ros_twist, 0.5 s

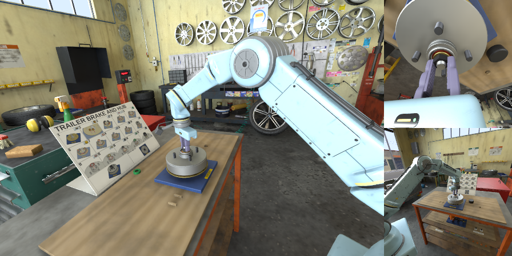R 675 40 135, 0 0 -100, 99 -10 0, 22. Base. Camera 137 382 451, 76 -55 -36, -61 -79 -8

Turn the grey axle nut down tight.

twist: {linear: {x: 0.000, y: -0.001, z: 0.000}, angular: {x: 0.00, y: 0.00, z: -0.10}}
gripper: {position: 0.010}
cmd_vel: {linear: {x: 0.000, y: 0.000}, angular: {z: 0.000}}
